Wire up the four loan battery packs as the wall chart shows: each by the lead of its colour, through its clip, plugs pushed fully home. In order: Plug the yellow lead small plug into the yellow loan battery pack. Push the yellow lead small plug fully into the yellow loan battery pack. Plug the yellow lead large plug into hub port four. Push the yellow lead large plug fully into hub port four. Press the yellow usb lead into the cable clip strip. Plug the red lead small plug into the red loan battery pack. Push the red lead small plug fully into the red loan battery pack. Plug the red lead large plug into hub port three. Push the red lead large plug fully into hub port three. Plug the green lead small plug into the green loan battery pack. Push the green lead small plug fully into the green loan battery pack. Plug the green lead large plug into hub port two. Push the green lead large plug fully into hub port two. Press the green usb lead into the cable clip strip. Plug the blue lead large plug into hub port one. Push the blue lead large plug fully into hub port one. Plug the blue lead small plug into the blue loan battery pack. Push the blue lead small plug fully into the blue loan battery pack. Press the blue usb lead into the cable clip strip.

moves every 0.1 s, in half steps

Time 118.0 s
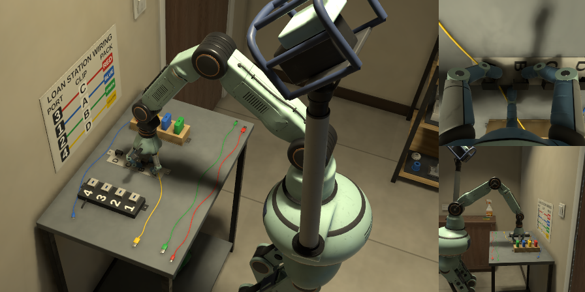C545 R456857580497600493439504579037t500474633i523513633m477513633e507727562

R500506500
R500504500
R500500500
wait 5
R507498498
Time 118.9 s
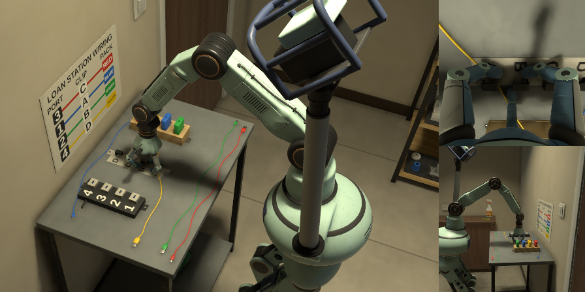C545 R456857580497600493439504579037t500474633i523513633m478513633e507727562

R517498493
R525498490
R529498489
R532500488
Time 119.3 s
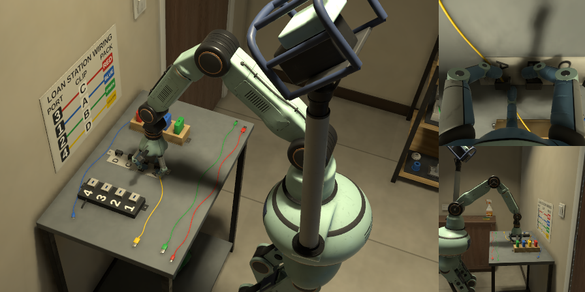C545 R462857578497600494439503579037t500474633i523513633m477513633e509725562

R533500486
R530500487
R527500489
R522500491
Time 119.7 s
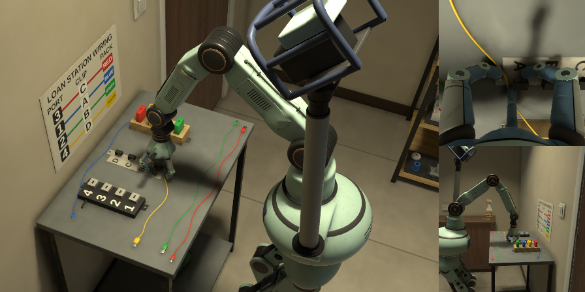C545 R469857575497600494439503579037t500474633i523513633m477513633e511721561

R513500494
R502494501
R495486502
R490466503
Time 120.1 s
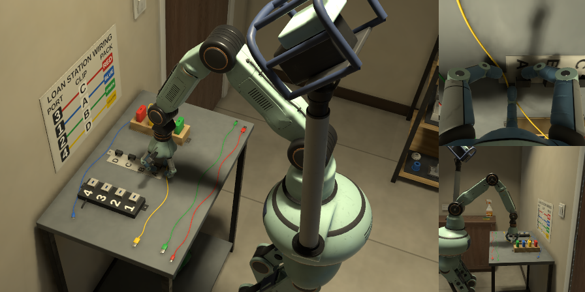C545 R469855575497600493439504579037t500474633i523513633m477513633e512720560

R491452501
R495466502
R499488502
hold
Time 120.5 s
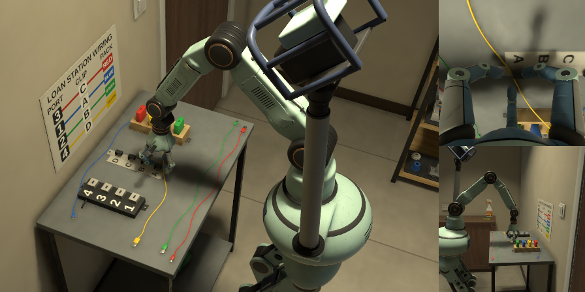C545 R468849575497600494439503579037t500474633i523513633m477513633e515716559

hold
R510478489t500505500i496497500m504497500
R519452477
R515434457t500501499i499499499m501499499
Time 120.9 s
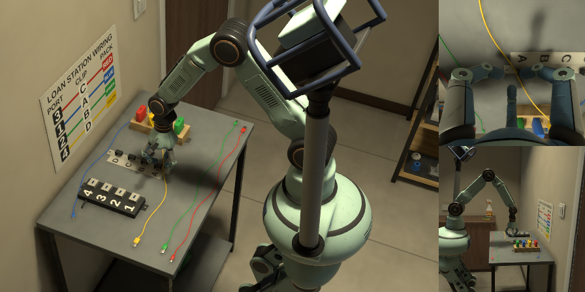C545 R470842572497600494439503579029t500478633i520511633m480511633e519712557

R509428439t500504498i495497497m505497497
R499442442t500500499i497499499m503499499
R493464453t500504498i493496497m508496497
R486474450t500498501i501501501m499501501
